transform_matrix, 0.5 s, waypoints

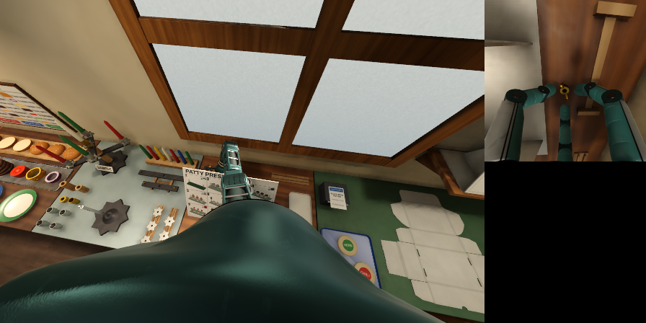R 471 165 35, 7 -4 -100, 89 -45 8, 36, tips 0 -26 152, 23 13 152, -23 13 152. Base. Camera 96 11 887, 50 9 -86, 17 -99 0
matrix: 0.450 0.891 0.065 0.471 0.893 -0.449 -0.039 0.165 -0.006 0.076 -0.997 0.035; gripper: 0.036; thumb: 0.000 -0.026 0.152; index: 0.023 0.013 0.152; middle: -0.023 0.013 0.152
base: 0.000 0.000 0.000

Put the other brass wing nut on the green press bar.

matrix: 0.448 0.892 0.066 0.471 0.894 -0.446 -0.040 0.166 -0.006 0.077 -0.997 0.017; thumb: 0.000 -0.027 0.152; index: 0.023 0.014 0.152
